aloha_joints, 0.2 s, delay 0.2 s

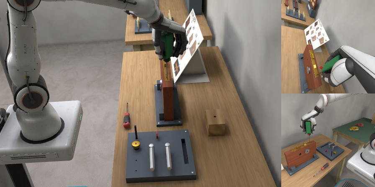R joints -22 5 108 10 42 -47, 566 274 341, -2 -3 -100, 72 70 -3, 35, tips 25 40 176, 30 97 179, 6 96 179, -17 89 173, -39 92 155. Torso joints 567. Base. Camera 504 -978 1021, -4 82 -57, 100 0 -8
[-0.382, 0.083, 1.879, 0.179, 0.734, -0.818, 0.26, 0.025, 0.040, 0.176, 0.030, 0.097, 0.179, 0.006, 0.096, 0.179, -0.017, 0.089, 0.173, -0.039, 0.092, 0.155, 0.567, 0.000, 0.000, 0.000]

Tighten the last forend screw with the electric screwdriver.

[-0.383, 0.085, 1.891, 0.185, 0.718, -0.814, 0.15, 0.029, 0.082, 0.160, 0.029, 0.069, 0.170, 0.007, 0.082, 0.174, -0.017, 0.090, 0.173, -0.039, 0.092, 0.155, 0.566, 0.000, 0.000, 0.000]
